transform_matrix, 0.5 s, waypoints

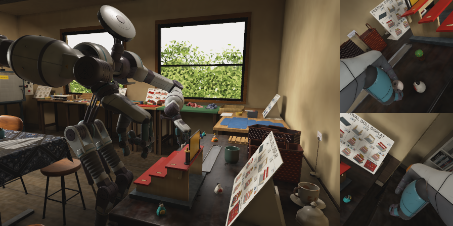R 600 -660 291, 0 0 -100, 100 0 0, 19, tips 21 31 153, 22 86 155, 9 54 92. L 514 130 75, 6 -3 -100, -91 41 -7, 12, tips 21 -35 153, 23 -81 155, 9 -54 80. Base. Camera 901 -1201 496, -34 93 -15, 94 34 1
right matrix: 0.001 1.000 -0.002 0.600 1.000 -0.001 0.002 -0.660 0.002 -0.002 -1.000 0.291; gripper: 0.019; thumb: 0.021 0.031 0.153; index: 0.022 0.086 0.155; middle: 0.009 0.054 0.092
left matrix: -0.411 -0.910 0.059 0.514 -0.911 0.410 -0.030 0.130 0.003 -0.066 -0.998 0.075; gripper: 0.012; thumb: 0.021 -0.035 0.153; index: 0.023 -0.081 0.155; middle: 0.009 -0.054 0.080
base: 0.000 0.000 0.000

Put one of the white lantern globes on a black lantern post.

right matrix: 0.001 1.000 -0.004 0.600 1.000 -0.001 0.003 -0.660 0.003 -0.004 -1.000 0.290; index: 0.022 0.085 0.155
left matrix: -0.412 -0.909 0.058 0.556 -0.911 0.411 -0.028 0.052 0.002 -0.064 -0.998 0.160; gripper: 0.000; thumb: 0.022 -0.042 0.152; index: 0.024 -0.074 0.154; middle: 0.009 -0.056 0.079
